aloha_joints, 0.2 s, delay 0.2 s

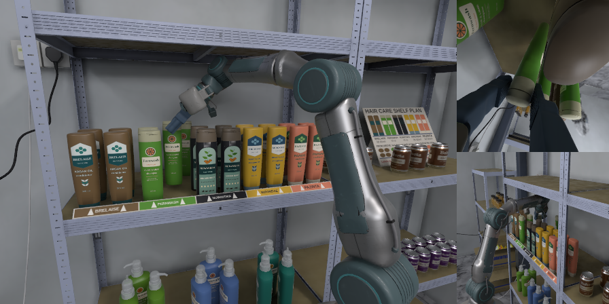R joints -21 15 73 38 71 -68, 547 348 1224, 13 67 -73, -99 14 -5, 39. Torso joints 43. Base. Camera -299 404 1333, 93 -28 -22, -28 -96 1
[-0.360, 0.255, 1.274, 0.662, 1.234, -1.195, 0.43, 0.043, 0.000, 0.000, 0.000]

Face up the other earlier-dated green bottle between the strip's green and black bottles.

[-0.381, 0.139, 1.421, 0.686, 1.269, -1.284, 0.00, 0.044, 0.000, 0.000, 0.000]
